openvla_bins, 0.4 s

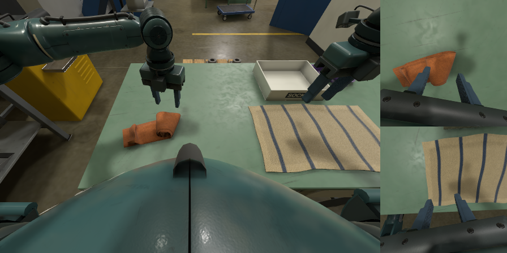R 317 -76 356, 0 57 82, 98 -14 10, 45. L -74 -82 470, -1 59 81, 98 18 -12, 56. Base. Head 0 54. Camera 1265, 0 -58 -81

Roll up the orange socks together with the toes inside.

128 128 128 128 128 128 105 142 158 142 145 82 172 129 128 128 128 128 128
